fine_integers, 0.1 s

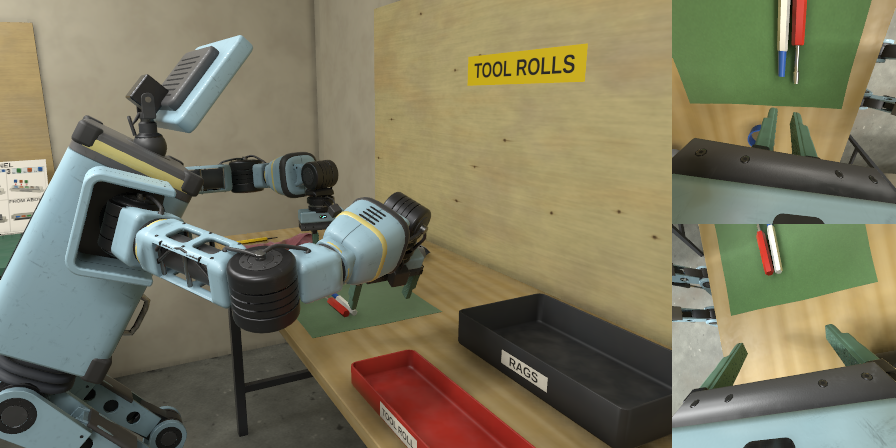R 516 -340 103, 2 47 -88, 100 -1 1, 110. L 524 -8 97, 0 -1 -100, -98 20 -1, 20. Base. Camera 50 -1236 501, 37 90 -24, 92 -39 -2
51618,-34015,10286,-19529,-19493,-5066,11000,52420,-791,9677,19902,-24265,148,1950,0,0,0

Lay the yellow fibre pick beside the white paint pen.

51614,-34006,10300,-19533,-19498,-5055,11000,52116,2641,10277,18790,-25062,40,2150,-22,-22,1
